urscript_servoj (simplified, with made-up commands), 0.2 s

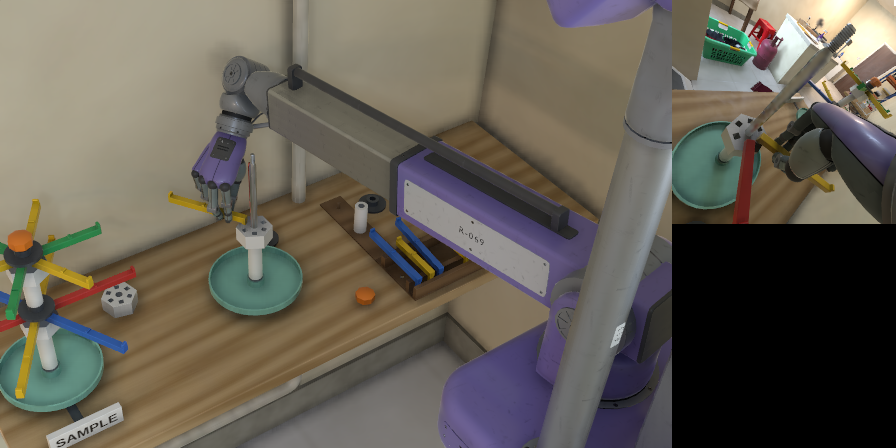R joints -9 85 268 37 -103 -114, 707 205 164, -3 6 -100, -57 82 6, 7, tips 15 37 122, 24 59 122, 7 59 123, -8 29 64, -17 31 57. Torso joints 660. Base. Camera -457 808 1297, 61 -44 -66, -56 -83 3
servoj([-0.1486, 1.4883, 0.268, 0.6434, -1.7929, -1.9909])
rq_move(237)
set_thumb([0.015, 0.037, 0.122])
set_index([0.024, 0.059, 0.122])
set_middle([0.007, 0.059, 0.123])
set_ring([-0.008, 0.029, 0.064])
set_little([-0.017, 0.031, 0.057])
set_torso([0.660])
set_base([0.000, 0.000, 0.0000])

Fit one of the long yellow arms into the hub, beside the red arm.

servoj([-0.1449, 1.4864, 0.266, 0.6483, -1.7787, -1.9729])
rq_move(255)
set_thumb([0.016, 0.057, 0.113])
set_index([0.022, 0.050, 0.119])
set_middle([0.005, 0.046, 0.117])
set_ring([-0.008, 0.029, 0.063])
set_little([-0.016, 0.031, 0.057])
set_base([0.000, 0.000, -0.0003])
